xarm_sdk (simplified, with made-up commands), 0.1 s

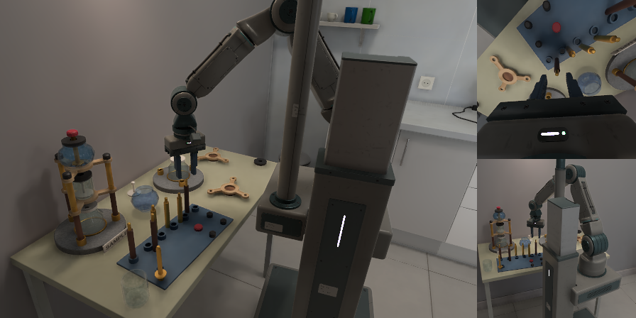R -68 459 155, 0 0 -100, -77 64 0, 38. Base. Camera -848 70 622, 86 25 -44, 30 -95 4
arm.set_servo_cartesian([-68.3, 459.2, 155.0, -179.9, 0.1, -129.6])
arm.set_gripper_position(292)
base.move(0.0, 0.0, 0.0)

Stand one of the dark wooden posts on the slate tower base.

arm.set_servo_cartesian([-68.7, 460.4, 132.8, -179.9, 0.1, -129.6])
base.move(-0.1, 0.0, 0.0)
